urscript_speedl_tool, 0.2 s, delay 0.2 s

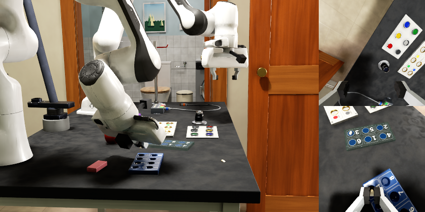R -59 286 1013, 36 77 52, 82 0 -57, 7. L 252 146 1436, -3 100 -9, -89 -7 -46, 80. Camera 334, 0 18 98, 100 2 0

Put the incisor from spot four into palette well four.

speedl(in_tool([-0.023, 0.001, 0.025, 0.00, 0.00, 0.00]), a=5) # right
rq_move(230) # right
speedl(in_tool([0.000, 0.000, 0.000, 0.00, 0.00, 0.00]), a=5) # left
rq_move(0) # left
